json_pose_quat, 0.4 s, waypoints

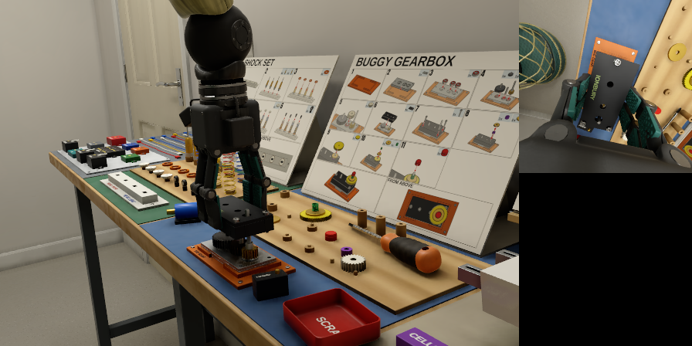R 710 -65 74, 1 0 -100, 94 -33 1, 57. Camera 213 -556 291, 73 64 -24, 65 -76 -6
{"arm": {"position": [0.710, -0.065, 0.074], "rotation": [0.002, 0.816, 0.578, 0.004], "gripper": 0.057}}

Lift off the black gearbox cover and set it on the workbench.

{"arm": {"position": [0.724, -0.026, 0.126], "rotation": [0.000, 0.797, 0.604, 0.002], "gripper": 0.049}}
